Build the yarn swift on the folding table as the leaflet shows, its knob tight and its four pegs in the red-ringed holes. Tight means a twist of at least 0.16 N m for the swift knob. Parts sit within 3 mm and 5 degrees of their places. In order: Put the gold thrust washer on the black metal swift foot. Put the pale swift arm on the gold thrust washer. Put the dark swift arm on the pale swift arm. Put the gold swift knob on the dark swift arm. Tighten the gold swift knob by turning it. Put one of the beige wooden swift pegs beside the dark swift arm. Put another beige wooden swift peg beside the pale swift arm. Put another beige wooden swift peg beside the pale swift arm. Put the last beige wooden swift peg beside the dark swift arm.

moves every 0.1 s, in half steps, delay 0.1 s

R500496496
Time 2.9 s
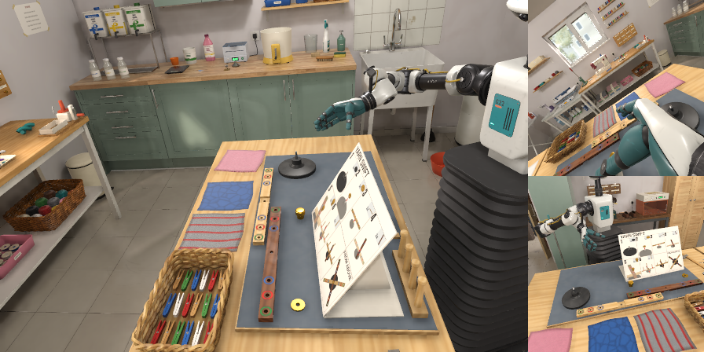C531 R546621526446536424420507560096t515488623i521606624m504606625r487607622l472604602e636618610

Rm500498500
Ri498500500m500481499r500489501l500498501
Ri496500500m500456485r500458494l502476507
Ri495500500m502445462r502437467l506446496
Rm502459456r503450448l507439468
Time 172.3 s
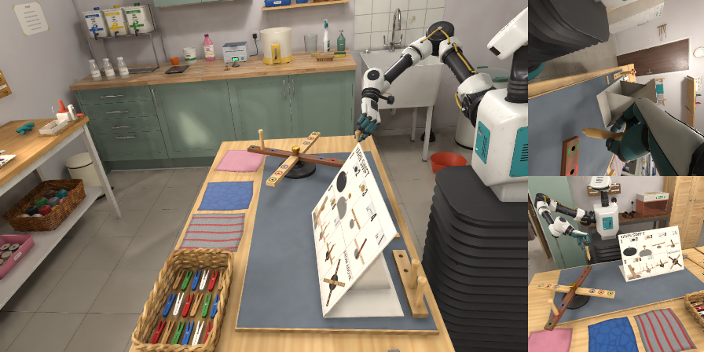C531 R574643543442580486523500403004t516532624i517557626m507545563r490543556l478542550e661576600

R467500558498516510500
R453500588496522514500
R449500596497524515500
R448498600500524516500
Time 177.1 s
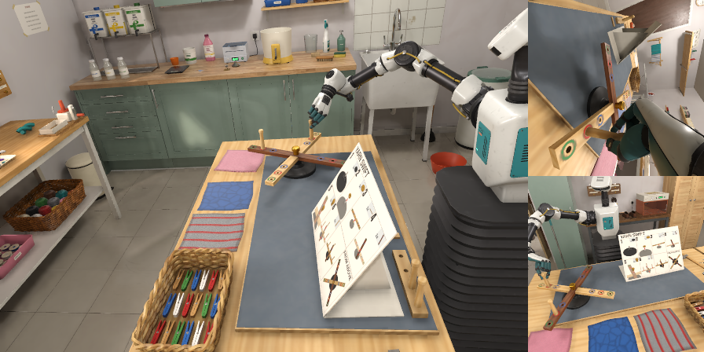C531 R539655608440580505490499400004t516532624i516556626m507545563r490543556l478542550e634589597

hold
Rt500506498i501494498
Rt501500500i500499500
Rt500498500i500502500
Rt500496500i499504500
Rt500490500i499513499m500500502r500499502l500499501
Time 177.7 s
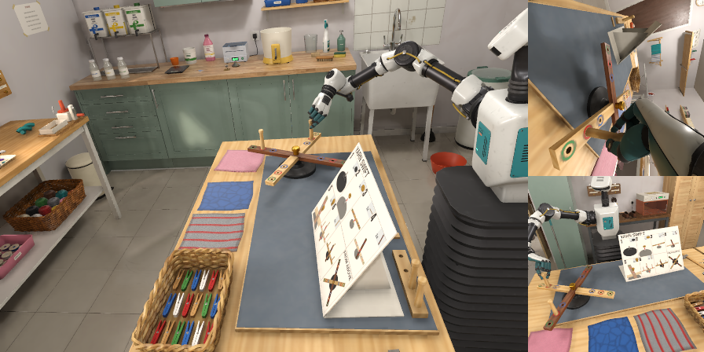C531 R539655608440579505490499400006t516530624i516558626m507545563r490543556l478542550e634589597

Rt500490500i499514499m500498506r500496504l501498505
Rt500496500i500509500m500499504r500499505l500499504
Rm500499507r500499503l501498504
Rm500500506r500501504l500499504
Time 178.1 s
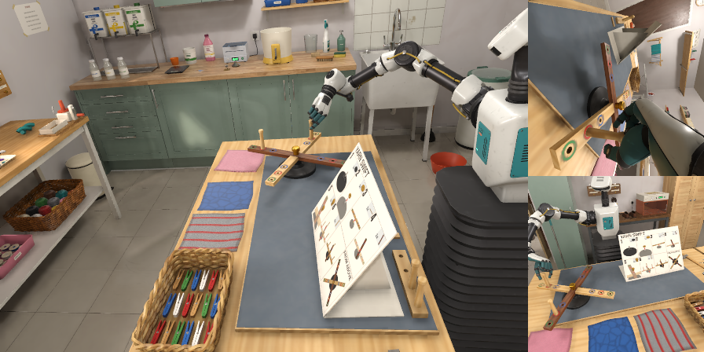C531 R539655608440579505490499400021t515521624i515571625m507544567r490540560l478540554e634589597

Rl501499504
Rr500501503
Rm499500502r500500502
R507488496l500500501
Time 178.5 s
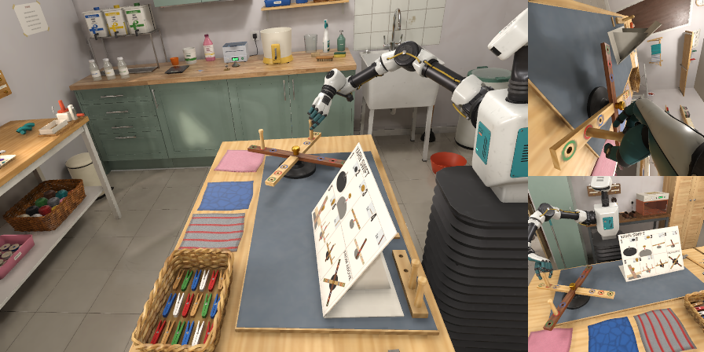C531 R539655608440580505490499400020t516523624i515571626m507544573r490541564l479539559e634589597

R519474495r500499501
R533454493r500499501
R546438493
R551446474505496496500
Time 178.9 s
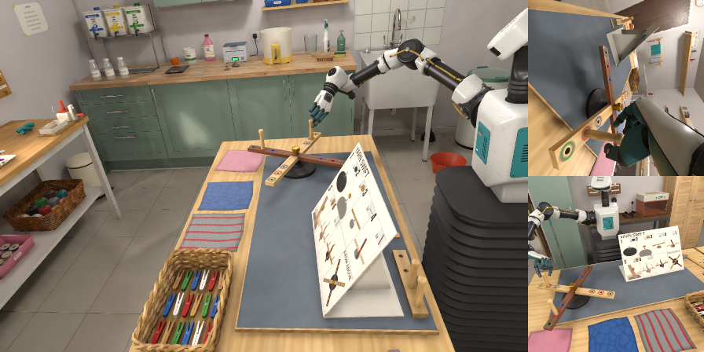C531 R541651608439579505490499400020t516523624i515571626m506543574r490541565l479539559e639587598

R549478437512490493500
R545504406517484489500
R542514393520480489500
R542514393516480492500
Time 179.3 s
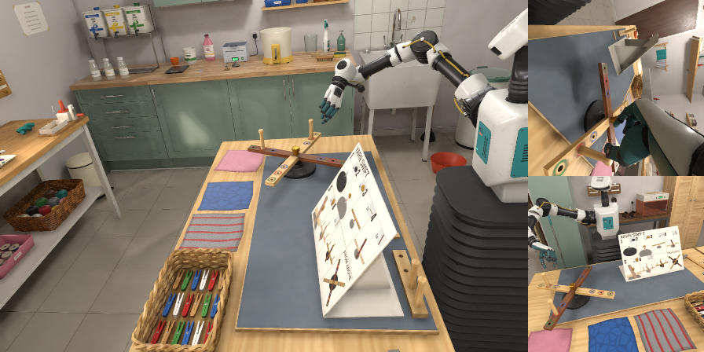C531 R551646598442581507496506400020t516523624i515571626m506543574r490540566l479539559e650582601

R545514394509480495500
R544514396503480497500
R543514395502480499500
R540514397499480498500
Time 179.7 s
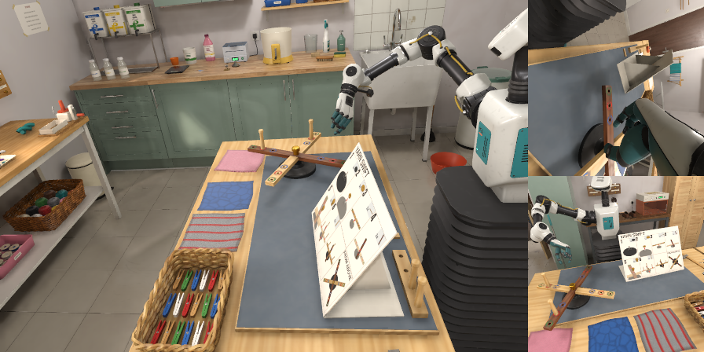C531 R560649578444583506510514401020t516523624i515571626m506543574r490540566l479539559e655579600

R538514404494482499500
R531514418490484500500
R525512436488486502500
R519508456490490500500
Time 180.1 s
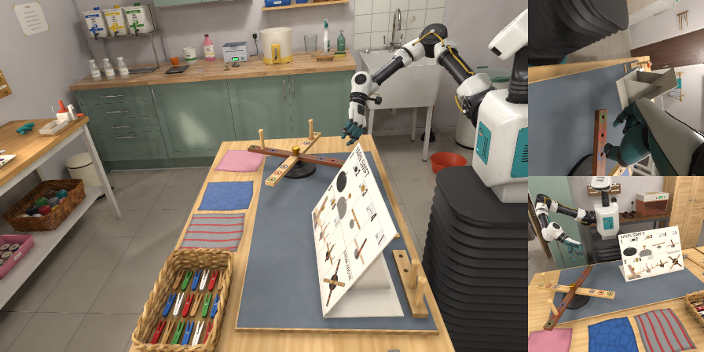C531 R567653559444583498522512403020t516523624i515571626m506543574r490540566l479539559e655577600

R509502477
R504498492
hold
hold
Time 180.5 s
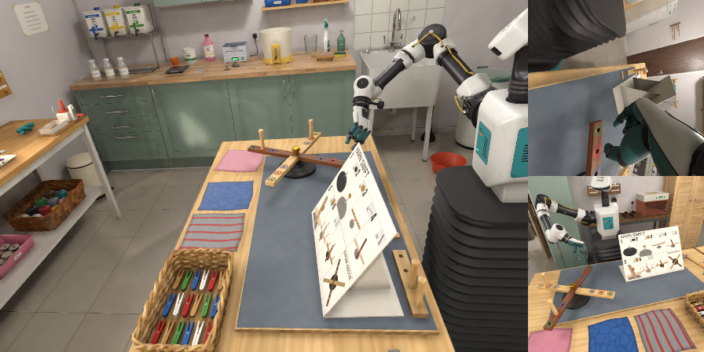C531 R569654553444583492526508404020t516523624i515571626m506543574r490540566l479539559e655577600

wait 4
B500501500
B498506501
B496515503
B495523506
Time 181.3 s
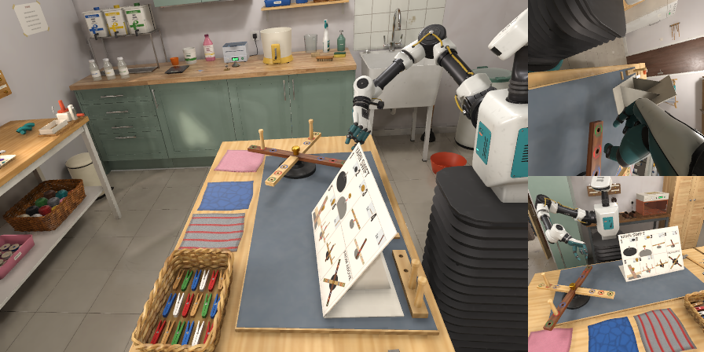C531 R569655553444583491526507404020t516523624i515571626m506543574r490540566l479539559e655578599

R501494489 B493531508
B491537509
B489543510
B488549511
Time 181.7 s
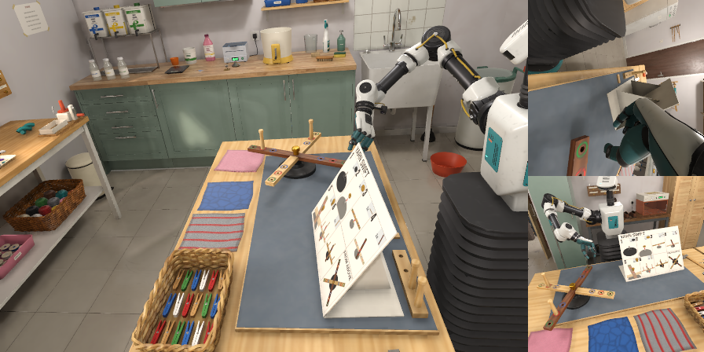C531 R569654537445583490528508404020t516523624i515571626m506543574r490540566l479539559e653577585

B487553512
B486557514
B485561515
B484563515
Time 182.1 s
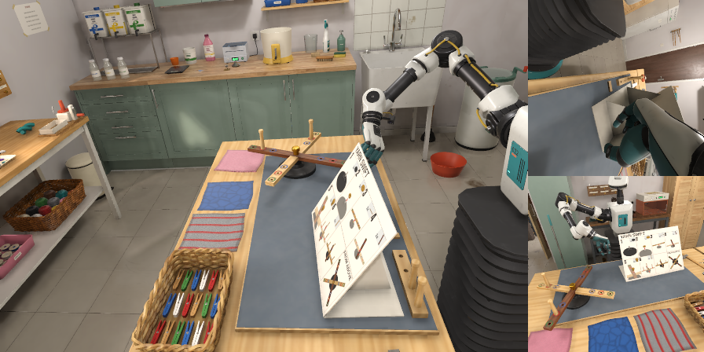C531 R569654510445583488532508405020t516523624i515571626m506543574r490540566l479539559e652577561

B484563515
B484563515
B484563515
B485561514
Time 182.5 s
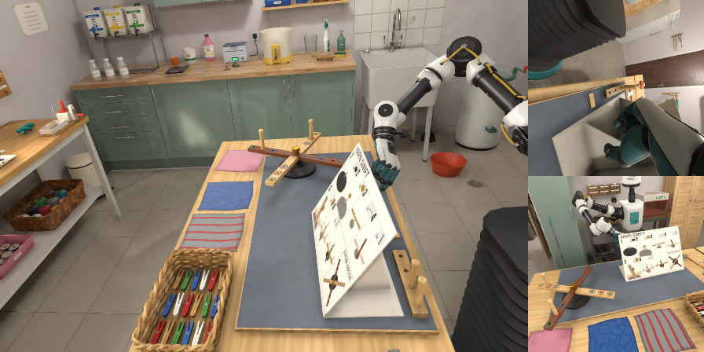C531 R572654477446583486536508407020t516523624i515571626m506543574r490540566l479539559e652578532

B486558514
B487554513
B488549512
B489543510
